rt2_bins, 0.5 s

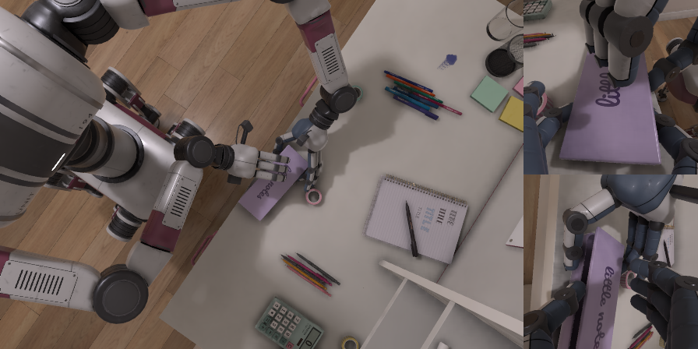R 502 235 68, 69 38 -62, 62 13 77, 49, tips 0 -37 146, 23 30 147, 0 30 147, -23 30 147. L 531 263 22, 0 -83 -55, -98 11 -16, 68, tips 0 44 145, 23 -78 145, 0 -43 146, -23 -78 145. Camera 527 131 983, -5 7 -100, 83 56 0

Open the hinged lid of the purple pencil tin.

0 131 128 130 128 128 128 169 128 128 128 128 128 128 128 128 128 128 128 128 128 128 128 128 128 128 147 128 128 128 128 128 128 128 128 128 128 128 128
